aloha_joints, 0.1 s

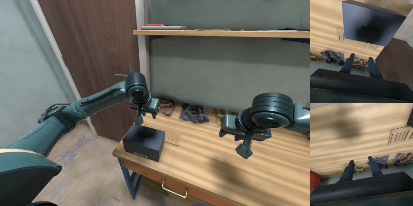R joints 92 43 -88 120 69 -87 77, 464 -140 972, 43 0 -90, -1 100 0, 42. L joints 63 45 -53 121 58 -104 61, 468 189 976, 43 0 -90, 0 100 0, 41. Torso joints 362. Base. Head 20 34. Camera 112 31 1308, 77 28 -56, 34 -94 0
[1.098, 0.783, -0.919, 2.120, 1.008, -1.807, 1.060, 0.37, 1.606, 0.758, -1.531, 2.101, 1.196, -1.513, 1.340, 0.38, 0.362, 0.000, 0.000, 0.000, 0.351, 0.600]

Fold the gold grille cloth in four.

[1.099, 0.782, -0.920, 2.121, 1.008, -1.808, 1.061, 0.37, 1.606, 0.760, -1.531, 2.102, 1.196, -1.513, 1.340, 0.38, 0.362, 0.004, -0.022, 0.000, 0.351, 0.600]
